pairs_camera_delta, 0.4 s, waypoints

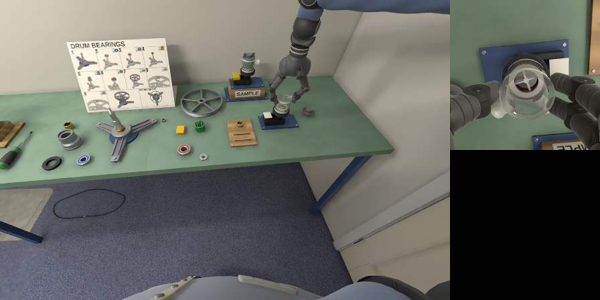R 247 -212 788, -1 64 77, -100 -5 3, 50, tips 0 -36 176, 15 36 178, -15 37 178. Base. Camera 605, 0 -64 -77

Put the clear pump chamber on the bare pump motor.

position x=+0 y=+2 z=+0 rotation rx=-0.3 ry=+24.5 rz=+29.5 grip=-14 thumb thumb_x=+0 thumb_y=+24 thumb_z=-8 index index_x=+0 index_y=-19 index_z=-5 middle middle_x=+0 middle_y=-20 middle_z=-5
